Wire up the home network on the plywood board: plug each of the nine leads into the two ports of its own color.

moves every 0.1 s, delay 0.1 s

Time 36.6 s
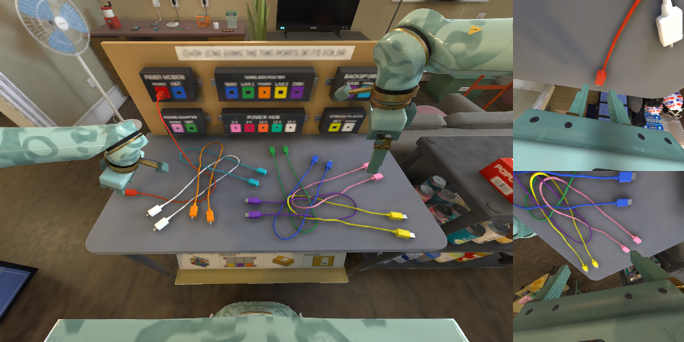C551 R571576328519598492536500593110e614512284 L404612326450587505489500401034e379535281 E500551

L499516500500500500500
L501510499
L501504499
hold
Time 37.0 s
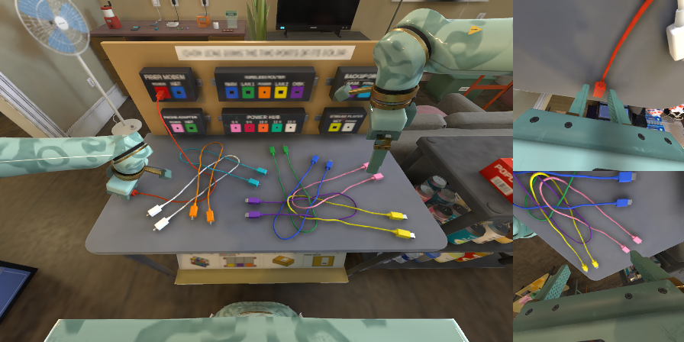C551 R571576328519598492536500593110e614512284 L404616326450587505489499401034e380538282 E500551

hold
hold
L500499500500500500466
hold
hold
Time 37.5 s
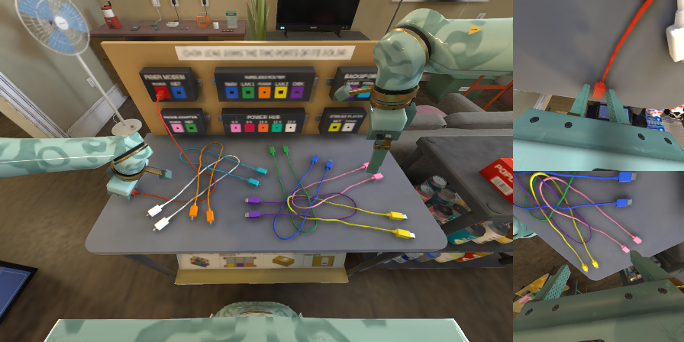C551 R571576328519598492536500593110e614512284 L404617326450587505489499401017e380538282 E500551

hold
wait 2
L503489500
L509477502500501500500
L521469507500504499500
